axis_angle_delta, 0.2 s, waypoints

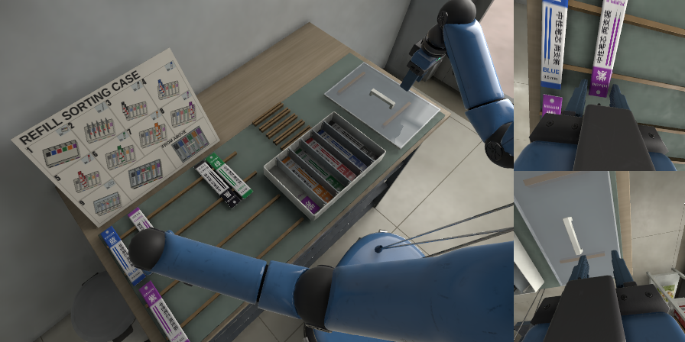R 376 -402 108, 10 -1 -99, -15 -99 0, 44. L 582 408 32, 27 -4 -96, -13 -99 0, 44. Base. Camera 246 395 830, 35 -34 -87, -76 -65 -5

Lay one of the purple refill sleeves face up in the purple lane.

right position: 0.0 0.0 0.0; rotation: 0.56 -0.62 -0.56 0.2
left position: 0.0 0.0 0.1; rotation: 0.81 -0.38 0.44 0.2; gripper: 0.4
base: 0.0 0.0 0.0
